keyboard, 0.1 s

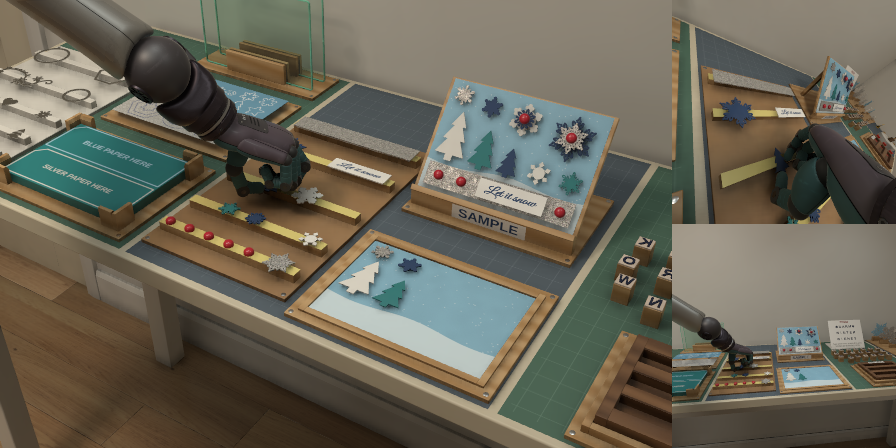R -95 636 963, 5 100 1, 98 -5 19, 8, tips 18 30 106, 18 63 107, 7 43 73, -10 40 65, -21 39 59. Base. Camera 644, -1 58 81, 100 2 0

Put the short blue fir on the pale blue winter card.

> r2 x3 thumb 0 2 0 middle 0 0 -1 little 1 0 -1
